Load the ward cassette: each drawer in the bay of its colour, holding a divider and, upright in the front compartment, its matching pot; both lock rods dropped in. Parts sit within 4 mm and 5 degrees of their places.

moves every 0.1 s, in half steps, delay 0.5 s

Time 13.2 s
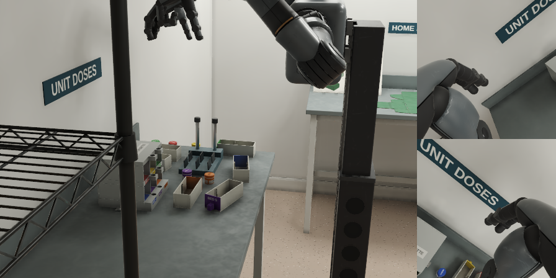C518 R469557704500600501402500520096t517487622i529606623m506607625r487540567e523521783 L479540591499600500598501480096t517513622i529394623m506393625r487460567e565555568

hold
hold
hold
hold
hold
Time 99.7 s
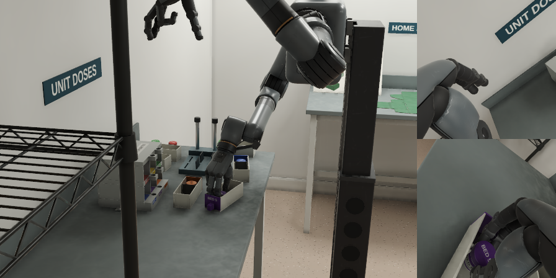C518 R510679663499600500447500415030t517522624i526569625m506567624r486543556e560612762 L479540591499600500598501480096t517513622i529394623m506393625r487460567e565555568

hold
R502498499495500504500t500501500
R504496501480500511500m500503500r500499502
R506494504472502517500r500499505
R504492505469500521500r500498506
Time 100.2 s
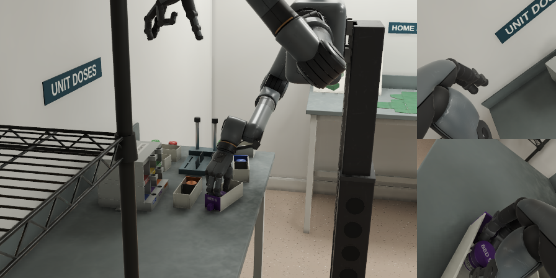C518 R510679663499600500447500415035t516519624i526572625m506570625r486543556e560612762 L479540591499600500598501480096t517513622i529394623m506393625r487460567e565555568

R503492503469500521500r500498506
R501494502468500519500r500499505
R500496500468500519500r500500504
R498496501468500519500
R499496498475500514500r500500501
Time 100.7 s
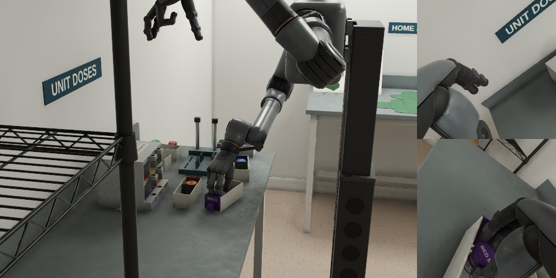C518 R510677662490599486448483416036t516520624i526573625m506573625r487542560e566614765 L479540591499600500598501480096t517513622i529394623m506393625r487460567e565555568

R496498493
R492500488
R491500486
R492500490
hold
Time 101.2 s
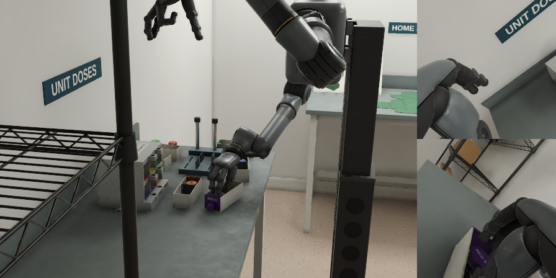C518 R510675661474587459454452426036t516520624i526573625m506573625r487541566e583617766 L479540591499600500598501480096t517513622i529394623m506393625r487460567e565555568

hold
hold
hold
R501486504t500504500i500496500m500497500
R504474505t500506500i499494500m500495500
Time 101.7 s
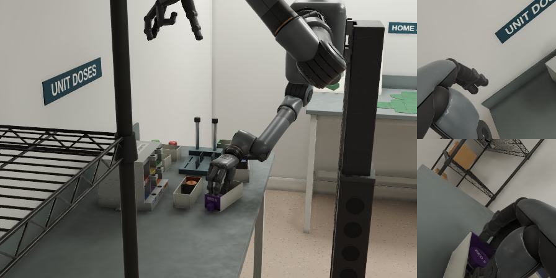C518 R508675659473586457454449427036t516520624i526573625m506573625r487540566e584618762 L479540591499600500598501480096t517513622i529394623m506393625r487460567e565555568

R502464506m500495500
R500460506502504499500t500505500i499494500m500495500
R495468518504510499500t500505500m500495500
R491484537507518496500m500496500
R488494552508526493500t501503499i500497499m500498499
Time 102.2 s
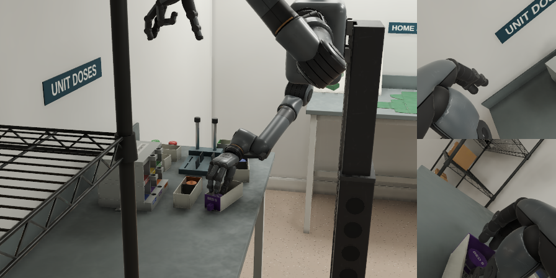C518 R508673659473586457454449427033t516522624i526571625m506572625r487540566e584618763 L479540591499600500598501480096t517513622i529394623m506393625r487460567e565555568

R483496564510530492500t500501500i500499500m500499500
R481498571511532490500
R480500574511534490500i500501500
R479500572511536488500e543498484
R479500572509536489500
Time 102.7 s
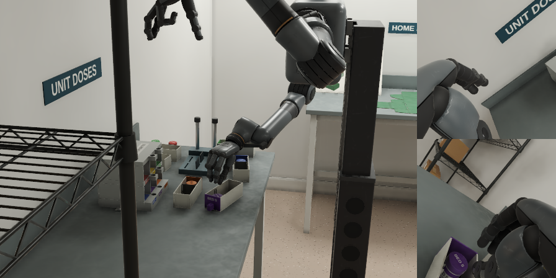C518 R507666664471588461448452429019t517529624i525564625m506565625r487540566e587617767 L479540591499600500598501480096t517513622i529394623m506393625r487460567e565555568

R479498572509534489500
R480500574508534487500
R477498573508534487500
R477500573506534485500
R477500573506534485500
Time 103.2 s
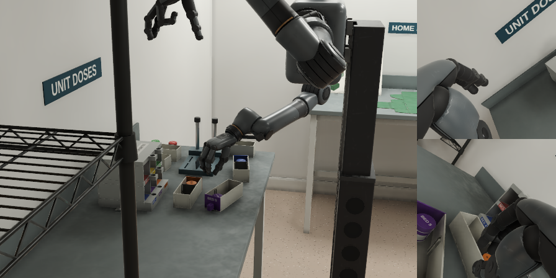C518 R502665684471594480423465447017t517530624i525563624m506564625r487540566e600617764 L479540591499600500598501480096t517513622i529394623m506393625r487460567e565555568

R478500574506534485500
R478498574504534486500
R480500574501534485500e482504504
R479500572501534485500e470504518
R477500573501534485500e470504512
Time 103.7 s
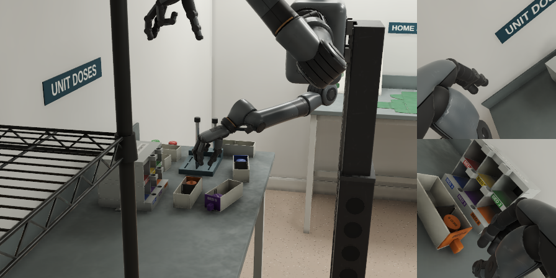C518 R496666705479598494406478472017t517530624i525563624m506564625r487540566e605617759 L479540591499600500598501480096t517513622i529394623m506393625r487460567e565555568

R479502566500530487500e477504499
R484508554499524490500e478502505
R492518532500516494500e482500508
R494522515501510496500e483498514
R499516504e489500512
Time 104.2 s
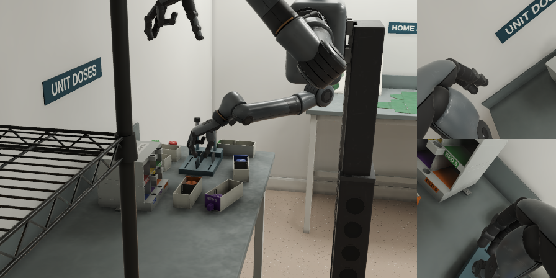C518 R491666725492600501400492502017t517530624i525563624m506564625r487540566e602618759 L479540591499600500598501480096t517513622i529394623m506393625r487460567e565555568

hold
hold
hold
R500512500
R500522500
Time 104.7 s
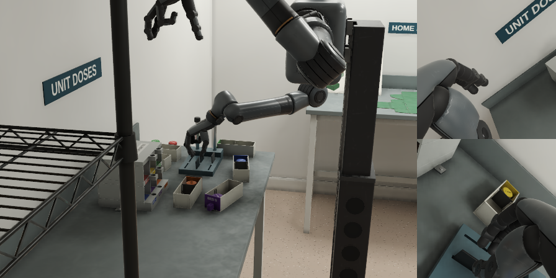C518 R488670735500600501402500519017t517530624i525563624m506564625r487540566e597618761 L479540591499600500598501480096t517513622i529394623m506393625r487460567e565555568

R499526498501502502500
R499524498
R502516499
hold
R500500500
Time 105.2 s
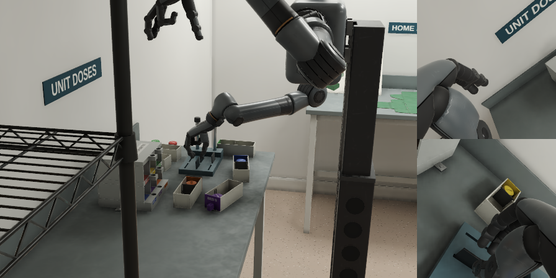C518 R488672735500600501402500519017t517530624i525563624m506564625r487540566e596618761 L479540591499600500598501480096t517513622i529394623m506393625r487460567e565555568

hold
Rt500503500i500498500m500497500
Rt500506500i500496500m500495500
Ri500496500m500495500
Rt500505500i500495500m500495500
Rt500505500i500495500m500495500
Rt500505500i500495500m500495500
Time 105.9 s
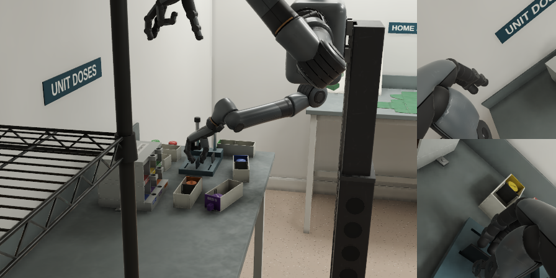C518 R488676734499600501402499520017t517530624i525563624m506564625r487540566e596618760 L479540591499600500598501480096t517513622i529394623m506393625r487460567e565555568

Rt500505500i500495500m500494500
Rt500502499i500499500m500499499
Rt501506498i500498499m500498498r500500499
Rt501510496i500497498m500496497r500500497
R500498500t501511496i500496498
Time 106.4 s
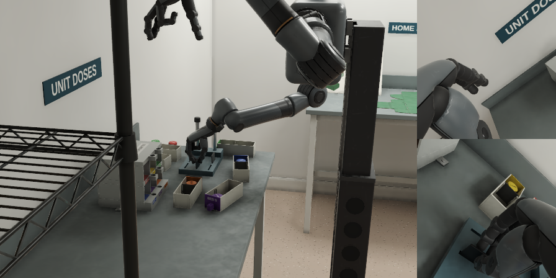C518 R488676734499600501402499520004t517537624i524557625m506557625r487540566e596618760 L479540591499600500598501480096t517513622i529394623m506393625r487460567e565555568

R500482500r500500497
R500462500i500495499m500494498r500500497
R502450493500490500500i500495498
R505446484500478500500r500500497
R513448462500470500500
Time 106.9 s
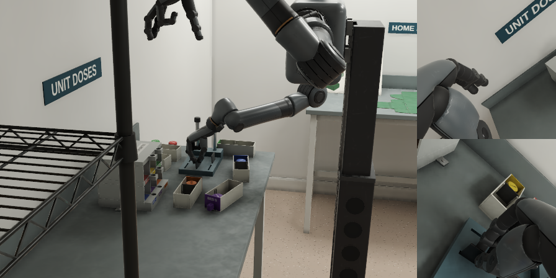C518 R488676734499600501402499520000t517539624i524555625m506555625r487540565e596618760 L479540591499600500598501480096t517513622i529394623m506393625r487460567e565555568

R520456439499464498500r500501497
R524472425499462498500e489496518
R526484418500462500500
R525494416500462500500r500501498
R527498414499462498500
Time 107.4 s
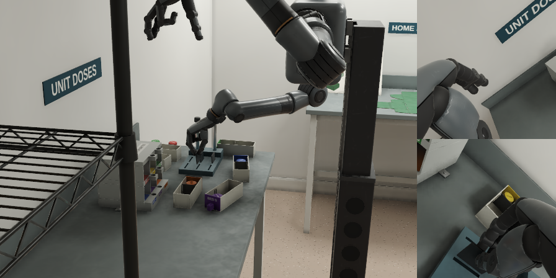C518 R489666733499600501401499513000t517539623i524555624m506554625r487541561e597618763 L479540591499600500598501480096t517513622i529394623m506393625r487460567e565555568

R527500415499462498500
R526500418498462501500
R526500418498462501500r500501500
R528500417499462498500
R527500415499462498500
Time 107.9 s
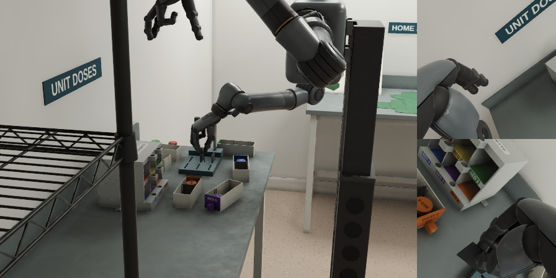C518 R495659713499600501402499479000t517539623i524555624m506554625r487542558e594617766 L479540591499600500598501480096t517513622i529394623m506393625r487460567e565555568

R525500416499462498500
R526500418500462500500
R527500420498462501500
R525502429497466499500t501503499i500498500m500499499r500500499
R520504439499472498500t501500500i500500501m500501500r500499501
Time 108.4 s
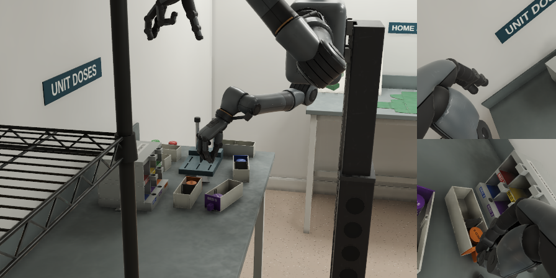C518 R502659691499600501416500446000t517543622i524554624m506551624r486543556e587618765 L479540591499600500598501480096t517513622i529394623m506393625r487460567e565555568

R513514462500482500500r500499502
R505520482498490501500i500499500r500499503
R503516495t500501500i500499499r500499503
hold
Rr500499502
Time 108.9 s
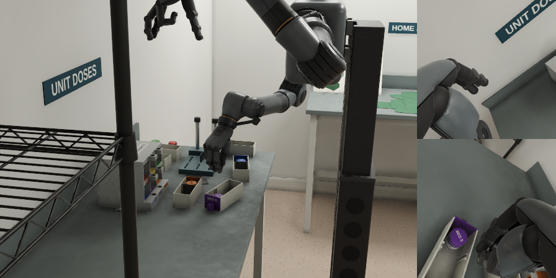C518 R509659669499600501440500420000t517543622i524554624m506551624r486543556e576617759 L479540591499600500598501480096t517513622i529394623m506393625r487460567e565555568

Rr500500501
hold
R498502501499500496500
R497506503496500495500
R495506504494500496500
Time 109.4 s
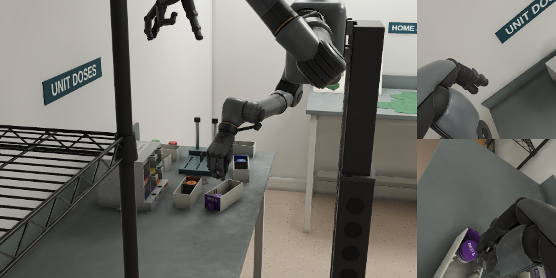C518 R511663664499600500447500415000t517542623i524554624m506552624r487541560e574617757 L479540591499600500598501480096t517513622i529394623m506393625r487460567e565555568

R497506503494500494500
R497506503496500493500
R495506504496500495500
R495506504494498496500
R497506503494498494500
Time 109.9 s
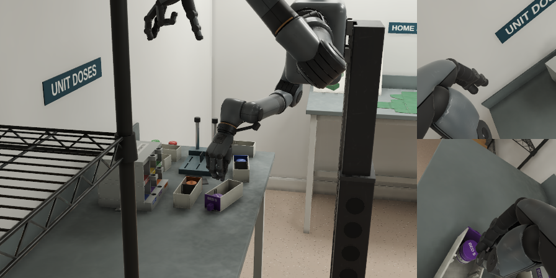C518 R510663664502600498447500415000t517542623i524554624m506552624r487541561e573617758 L479540591499600500598501480096t517513622i529394623m506393625r487460567e565555568

R497508503496500493500
R495506504496500493500
R497506503494500496500
R497506503494500496500
R497506503496500493500
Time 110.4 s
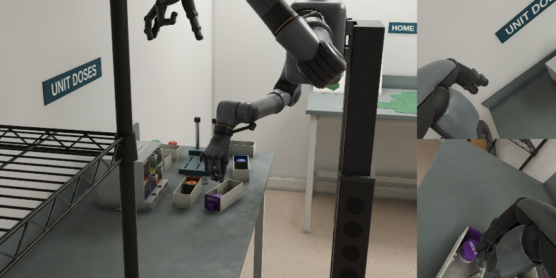C518 R509665664507600494448498415000t517542623i524554624m506552624r487541561e572617759 L479540591499600500598501480096t517513622i529394623m506393625r487460567e565555568

R497506503496500493500
R497510503
R499514503497500499500
R500516500
R500520500
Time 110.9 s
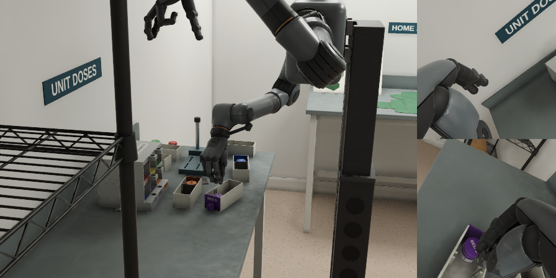C518 R509667665513599489448497415000t517542623i524554624m506552624r487541561e571616760 L479540591499600500598501480096t517513622i529394623m506393625r487460567e565555568

R500522500
R500522500
R501518502
hold
hold
